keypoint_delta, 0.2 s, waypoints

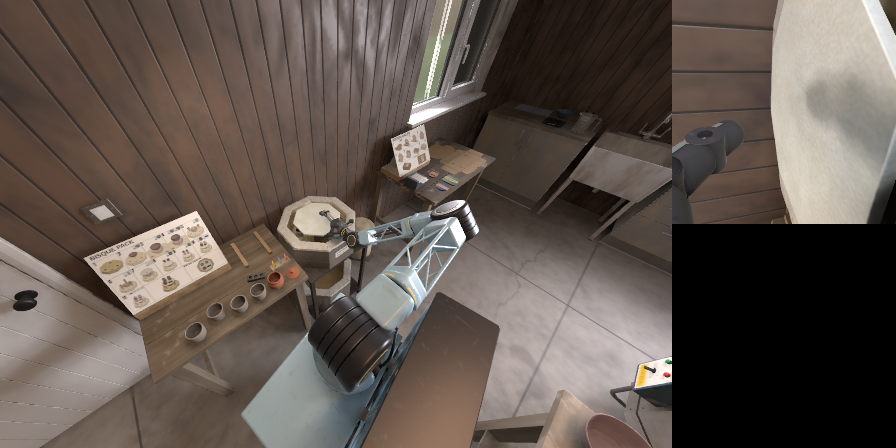R -69 908 903, -62 26 74, 17 97 -20, 112, tips 0 -46 177, 30 93 174, 0 89 176, -30 88 176. Base. Head -52 46. Camera 1031, 0 72 69, 100 0 0

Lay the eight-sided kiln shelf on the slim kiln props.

R494485505491515510523542474t500485498i500506498m500508497r500509496 B500500500
